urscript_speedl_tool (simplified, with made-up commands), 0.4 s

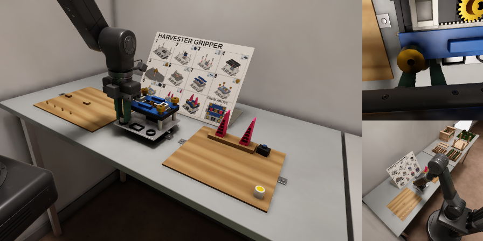R -157 347 645, 0 100 0, 86 0 -51, 20. Base. Camera 399, 3 47 88, 100 -7 0

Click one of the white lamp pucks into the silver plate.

speedl(in_tool([-0.003, 0.001, 0.019, 0.00, 0.00, 0.00]), a=5)
rq_move(255)
set_base([0.000, 0.000, 0.000])
